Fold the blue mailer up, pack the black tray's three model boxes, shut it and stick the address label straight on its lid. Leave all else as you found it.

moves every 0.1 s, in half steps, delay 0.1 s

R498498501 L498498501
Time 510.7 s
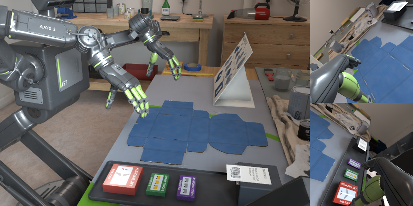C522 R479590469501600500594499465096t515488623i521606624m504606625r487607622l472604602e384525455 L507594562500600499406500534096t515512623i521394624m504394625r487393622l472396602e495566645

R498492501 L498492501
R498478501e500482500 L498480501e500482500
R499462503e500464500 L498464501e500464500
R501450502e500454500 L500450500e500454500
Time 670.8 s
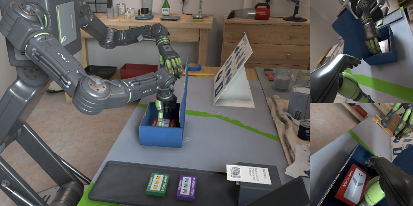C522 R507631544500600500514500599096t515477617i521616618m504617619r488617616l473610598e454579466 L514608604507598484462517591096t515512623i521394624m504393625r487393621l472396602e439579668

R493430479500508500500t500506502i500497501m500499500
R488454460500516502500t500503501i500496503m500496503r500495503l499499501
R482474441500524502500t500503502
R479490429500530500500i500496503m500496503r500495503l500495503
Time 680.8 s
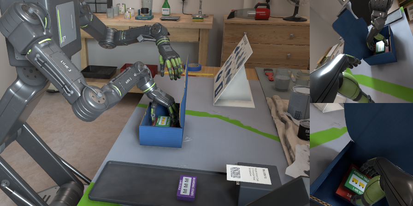C522 R509635547500600500599500486069t515504625i521589625m504589625r488589621l472588609e450592481 L514608604507598484462517591096t515512623i521394624m504393625r487393621l472396602e439580668

R500478498t500501500
R500442498e520480497
R499422494e525472492
R494424485
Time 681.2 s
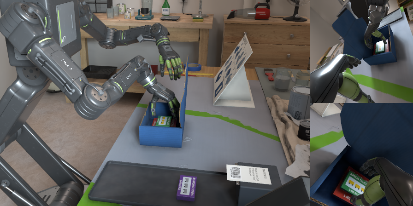C522 R510627547501600500599499486069t515505625i521589625m504589625r488589621l472591609e451590481 L514608604507598484462517591096t515512623i521394624m504393625r487393621l472396602e439580668

R493442461
R489468427
R485490403m500501500l500501500
R483498395
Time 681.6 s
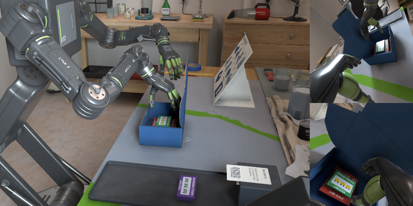C522 R508618536501600500599499486069t515505625i521589625m504589625r488589621l472591609e452586473 L514608604507598484462517591096t515512623i521394624m504393625r487393621l472396602e439579668

R483498395e454480412
R483498395e451472413
R483498395t500499500i500501500r500501500e443470417
R483498395l500502499e438466422
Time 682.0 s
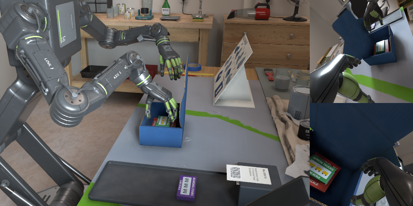C522 R505618513501600500599499486070t515505625i521589625m504590625r488589621l472590609e441582454 L514608603507598484462517591096t515512623i521394624m504393625r487393621l472396602e439580668

R483500395
R486498397
R494500399m500501500
R509504401
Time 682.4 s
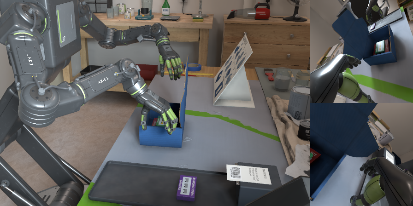C522 R502618488501600500599499487071t515504625i521590625m504590625r488590621l473589609e424572435 L514608603507598484462517591096t515512623i521394624m504393625r487393621l472396602e439579668

R527510407
R545512413500502500500
R557514419
R561516420500502500500
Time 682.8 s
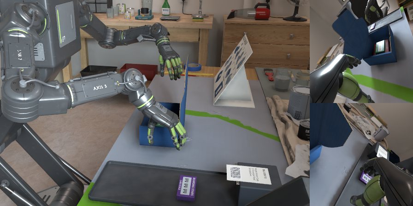C522 R509620471500600500599500486071t515504625i521590625m504590625r488590621l473589609e421568431 L514608603507598484462517591096t515512623i521394624m504393625r487393621l472396602e439580668

R561516420
R563514419500502498500e531496509
R549510437500502498500e527496510
R522504470e512500505
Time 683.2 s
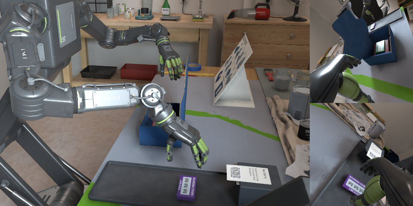C522 R523624453500600500599500485071t515504625i521590625m504590625r488590621l473589609e425567433 L514608603507599484462517591096t515512623i521394624m504393625r487393621l472396602e439580668

Re502500501
hold
hold
hold
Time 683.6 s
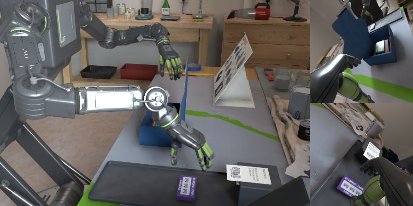C522 R524624451500600500599500484071t515504625i521590625m504590625r488590621l473589609e427567433 L514608603507598484462517591096t515512623i521394624m504393625r487393621l472396602e439579668

hold
R499500504
hold
hold
hold
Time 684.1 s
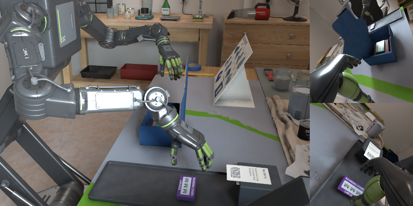C522 R525625452500600500599500484071t515504625i521590625m504590625r488590621l473589609e427567434 L514608603507599484462517591096t515512623i521394624m504393625r487393621l472396602e439579668

R499528494500504500500t501503500i500499500m500499500l499503499
R499558488500506500500t501507500i500496500m500498500
R498562490t500502500i500499500m500499500
R499546494t500497500i500501500
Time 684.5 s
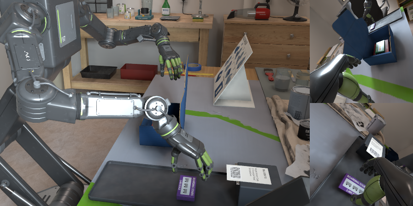C522 R525633450500600500598500482065t515508625i521588625m504589625r488590621l473590609e427570435 L514608603507598484462517591096t515512623i521394624m504393625r487393621l472396602e439579668

R500538500
R498534500
R498520500
hold
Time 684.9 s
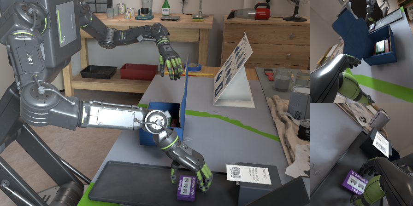C522 R525642450500600500598500482070t515504625i521589625m504589625r488590621l473590609e428574438 L514608603507598484462517591096t515512623i521394624m504393625r487393621l472396602e439579668

hold
Rt500505500i500494500m500494500r500494500l500496500
Rt500511500i500488500m500488500r500488500l500489500
Rt500511500i500489500m500488500r500488500
Rt500510500i500488500m500488500r500488500l500494499
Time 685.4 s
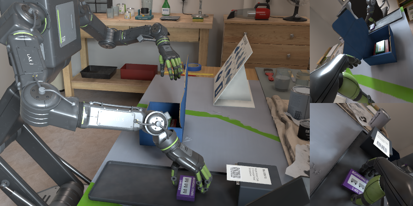C522 R525642450500600500598500482059t515509625i521583626m504583626r488584621l473584611e428574438 L514608603507599484462517591096t515512623i521394624m504393625r487393621l472396602e439579668

Rt500510500i500495500m500495500r500493500l500493499
Rt500502500i500499500m500500499r500495500l500495500
Rt500510498i500496499m500499499r500499500
Rt501518496i499492498m500496498r500498500
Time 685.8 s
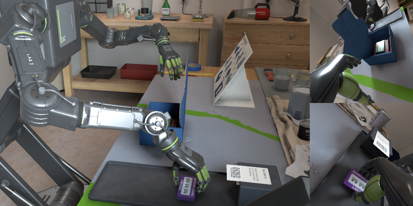C522 R525641450500600500598500482047t515514625i521576626m504576626r488574622l473574609e428574438 L514608603507599484462517591096t515512623i521394624m504393625r487393621l472396602e439579668

Rt501520496i499491498m500495499
Rt500521496i500488498m500493499r500497499l500498500
Ri500487498l500497500
Rm500493499
hold
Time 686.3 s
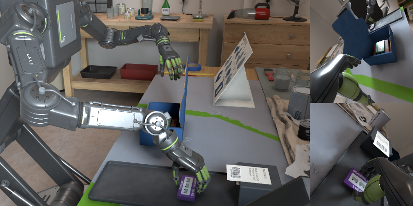C522 R525641450500600500598500482044t516516624i521576625m504575625r488574622l473572609e428574438 L514608603507598484462517591096t515512623i521394624m504393625r487393621l472396602e439579668

hold
R498498500
R498496500
R498482500
R494462501
R480436511
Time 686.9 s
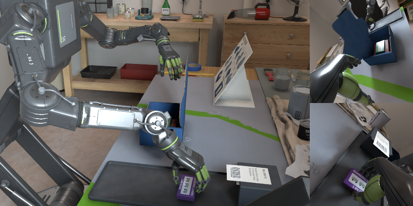C522 R525640450500600500598500482044t516516624i521575625m504575625r488574621l473571609e428573437 L514608603507599484462517591096t515512623i521394624m504393625r487393621l472396602e439579668

R460422522
R450420530
R448430539
R447450556e479478482
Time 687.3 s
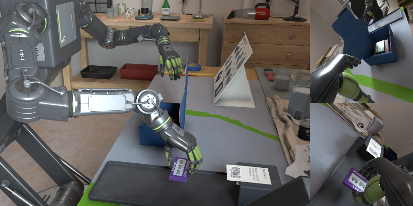C522 R518625454501600500598499482044t516516624i521575625m504575625r488574621l473571609e422567432 L514608603507598484462517591096t515512623i521394624m504393625r487393621l472396602e439579668

R447470572t499520496e490490492
R448486584
R450492592
R463496595
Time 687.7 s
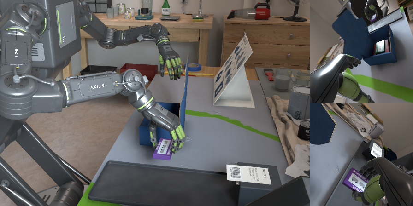C522 R507618469501600500598499482044t515516624i521575625m504575625r488574621l473571609e418565430 L514608603507599484462517591096t515512623i521394624m504393625r487393621l472396602e439580668

R476496598
R491498601
R506498601500498500500
R512498602500496500500e566538562
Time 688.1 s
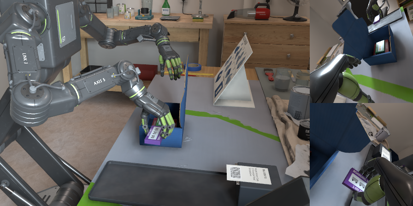C522 R502618490500600500598500482044t515516624i521575625m504575625r488574621l473571609e425574436 L514608603507599484462517591096t515512623i521394624m504393625r487393621l472396602e439580668

R512498604e568532568
R512498602500498500500
R512498602500496500500
R512498604
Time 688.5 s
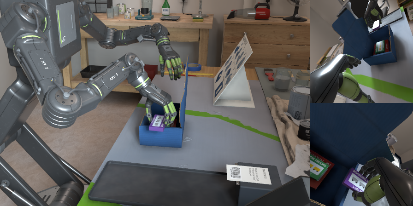C522 R505618512500600500599500484044t515516624i521575625m504575625r488575621l473571609e439582451 L514608603507598484462517591096t515512623i521394624m504393625r487393621l472396602e439579668

R512498602500498500500
R511498600e549508587
R512500596500498500500
R510514578
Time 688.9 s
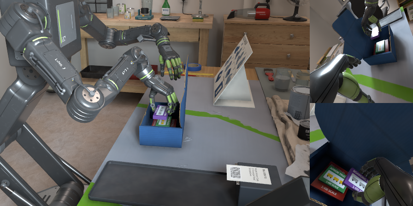C522 R508618535500600500599500485044t515516624i521575625m504575625r488575621l473571609e451586470 L514608604507598484462517591096t515512623i521394624m504393625r487393621l472396602e439579668

R505532554
R500548527501498498500
R499554506
R497544497
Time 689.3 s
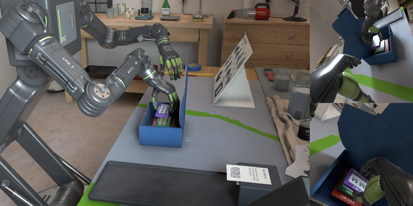C522 R509624548500600500599500487044t515516624i521575625m504575625r488575621l473571609e453588481 L514608604507598484462517591096t515512623i521394624m504393625r487393621l472396602e439579668

R497530497
R498514499500500500500
hold
hold
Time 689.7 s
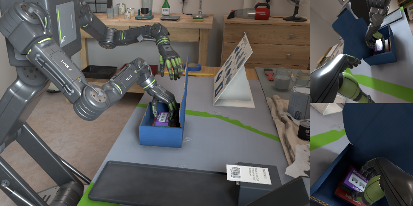C522 R509632547500600500599500487044t515516624i521575625m504575625r488575621l473571609e451591481 L514608604507598484462517591096t515512623i521394624m504393625r487393621l472396602e439579668

hold
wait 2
R499496496
hold
hold
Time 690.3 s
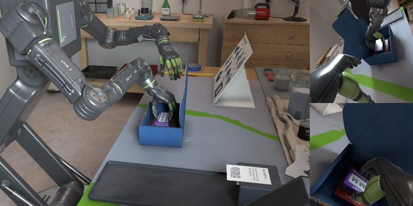C522 R509632547500600500599500487044t515516624i521575625m504575625r488575621l473571609e451591481 L514608604507598484462517591096t515512623i521394624m504393625r487393621l472396602e439579668

hold
R498502499t500530492i500483496m500490497r500496499 L509498494497496507500t500495501i500506501m500505500r500506500l500503502
R498508499t501537489i500479495m500488497r500495499e504498499 L522498491495494514500i500509501
R500510498t502539488i499478495m501487497l500499500 L528498487494492516500t500493501m500504500r500506500l500503502
R499512496 L526498490494492516500t500494500i500505500m500505500r500506500l500504502
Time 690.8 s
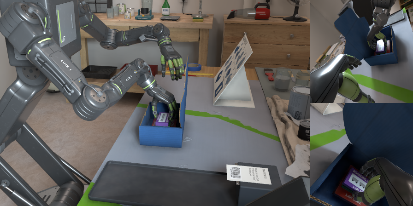C522 R509632547500600500599500487043t514516624i521575625m504575625r487574621l473571609e451591481 L516608603502598482459517590094t515508624i521401625m504397625r487398621l472398604e442580666

L526498490494492516500t500495500r500506500
L526498490495492515500t500495500i500505500m500510500r500506500l501507503
L526500490495492515500t500496500m500505500r500505500l500501501
L528498489493492514500t500495500i500505500m500505500r500506500l500505502
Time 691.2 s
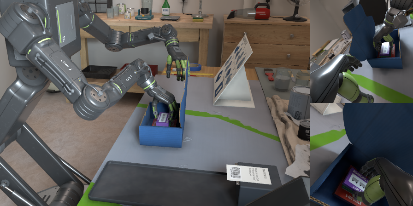C522 R510633547501600500599499487043t514516624i520574625m504574625r487574621l473570609e451590481 L522608600491597477452516586081t515501624i521406625m504404625r487405621l472403606e449581661

L528498489493490514500t500495500m500505500l500502501
L526500490495492515500t500495500i500505500r500506500l500505502
L526498490495492515500t500495500m500505500l500504501
L526498490493492514500m500501500r500506500l500507501
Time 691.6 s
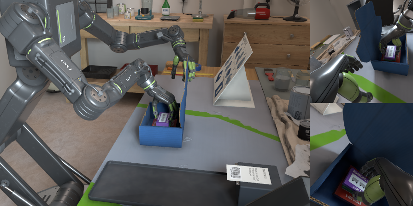C522 R510633547501600500599499487043t514516624i520574625m504574625r487574621l473570609e451590481 L527609598482594472445514582068t515495624i521412625m504411625r487412621l472408608e456581655

L524500490493492514500t500484499i500509500m500504499
L526500490494490516500t500495500i500506500m500505500r500505500l500504500
L526498490495490515500t500497500m500505500l500503500
L526498490495492515500t500499500i501504500m500505500r500505500l500504500
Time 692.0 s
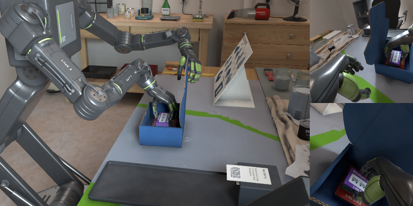C522 R510633547501600500599499487043t514516624i520574625m504574625r487574621l473570609e451590481 L533609596473590465438511578051t515484624i520420625m504415625r487418621l472416609e462580650

Rt503538489i500480495m500489497 L526500490494492516500m500505500l500504500
L526500490493492514500t500496500i500505500m500505500r500505500l500504500
L526500490495492514500t500496500i500504500m500505500r500504500l500504500
L526500488495492515500i500505500m500505500r500504500l500504500
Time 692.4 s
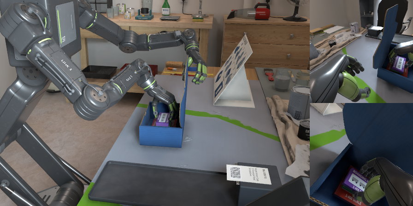C522 R510633547501600500599499487043t514516624i521574625m504574625r487574621l473570609e451590481 L539609594464584459433507573045t515483624i521424625m504422625r487423621l472421609e468578644

L525500484495492514500t500497500m500505500r500504500l500504500
L523500476495492512500t499497500i500503500m500505500l500504500
L519502448496494509500t500497500m500501500l500502500
L511506423t501486497i500507499m500503499
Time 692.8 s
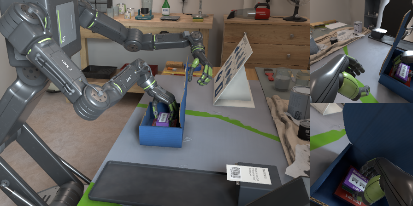C522 R510633547501600500599499487043t514516624i521574625m504574625r487574621l473570609e451590481 L545609589458577453427502569034t515478624i521430625m504429625r487428621l472427609e475575634

L499508418t500496500i500502500m500501500
L489506429t500495499i500503500m500503500
L486504458500500500500t500502500i500499500m500501500
L486500485t500506500i500495500m500496500r500497500l500497500
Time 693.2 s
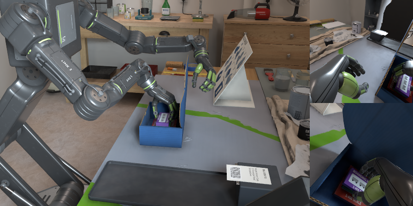C522 R510633547501600500599500487043t515516624i521574625m504574625r487574621l473570609e451590481 L544611573457577453427502569024t516471623i521433625m504431625r487429621l472427609e475578629

L489498498t499511501i500491500m500493500r500495500l500495500
L488498501500502500500
L487498499t500508501i500493500m500494500r500495500l500495500
L489498498500502500500t500506500i500494500m500495500r500495500l500495500
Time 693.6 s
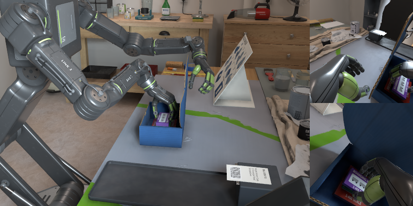C522 R510633547501600500599499487043t514516624i521574625m504574625r487574621l473570609e451590481 L542611573456577453428501569039t515480624i521426625m504425625r487424621l472423610e474579630

L487498497t500506500i500495500m500495500r500495500l500495500
L485496497t500507500i500496500m500496500r500495500l500495500
L485496495t501508500i500496500m500496500r500496500l500495500
L482494494500498502500t501509500i500495500m500496500r500496500
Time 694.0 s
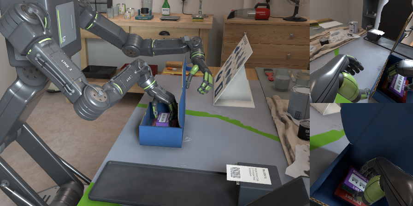C522 R510633547501600500599500487043t515516624i521574625m504574625r487574621l473570609e451590481 L540611572456577453428501570052t514486624i521419625m504419625r487418621l472416610e473580631

L480492492t501510500i500495500m500496500r500496500l501497500
L477488489t502509500m500496500l501497499
L473476482499506502500t503508500r500498500
L467466475497512505500t504505500i500501500m500501500r500500501l500501500
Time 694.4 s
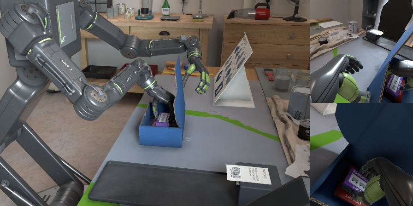C522 R510633547501600500599500487043t514516624i521574625m504574625r487574621l473570609e451590481 L536610571456577453428501569065t513493624i521414625m504414625r487413621l473411609e470582634

L470462470493508506500t505502500m500501500r500501500
L477468473492502508500r500501500e500498502
L486480485t506498500e500498502
Lt506497501e500498500
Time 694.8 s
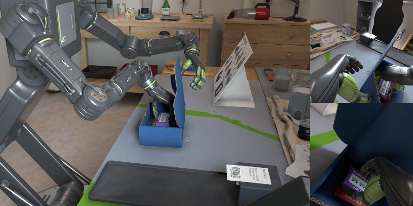C522 R510632547501600500599500487043t515516624i521574625m504574625r487574621l473570609e451590481 L530603566450573453432501573068t513498624i521414625m504414625r487414621l473412609e470582634

L497498497t506496501
Lt505496501
Lt505495500
Lt504495500
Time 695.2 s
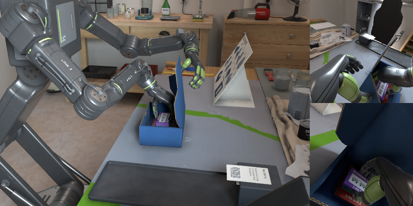C522 R510633547501600500599499487043t515516624i521574625m504574625r487574621l473570609e451590481 L530602566450572452432501573066t515495624i521414625m504414625r487414621l473412609e470582634

L497496495499498502500t501494500i500503500m500503500r500503500l500503500
L495486487493494506500t500494500i500505500m500502500
L491478481490488509500t500485499i500509500m500504500r500505500l500504500
L491478481488486511500t503472496i499515499m500508499
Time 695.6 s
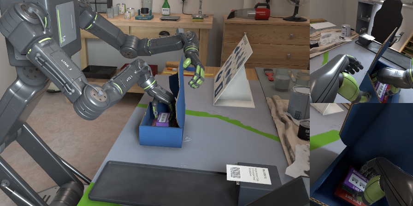C522 R510633547501600500599499487043t514516624i521574625m504574625r487574621l473570609e451590481 L529601565449570450430501572060t514492624i521417625m504416625r487416621l473415609e470583634

L494482483488484511500t504471495i499515498m500509499r500505500l500504500
L497488486490482509500t505476495i500513498m500509499r500507500l500507500
L498492490489482507500t502493499i500506499m500503500
L498492492489480507500t501497500i501507499m500506500r500511500l500511500
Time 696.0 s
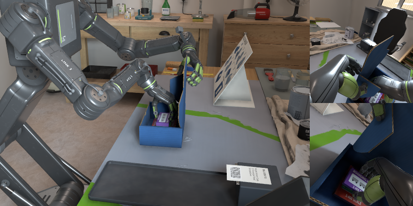C522 R510633547501600500599499487043t515516624i521574625m504574625r487574621l473570609e451590481 L528597561451561438422501562024t514468622i520431624m504426624r487424622l473422609e465587635

L498492492489480507500t501500500i500507499r500510500l500509500
L498494492489480505500t502500500i500503500l500507500
L500496492489480505500t503493499i500504500m500503500l500503500
L500498492489480505500t503490498r500501500
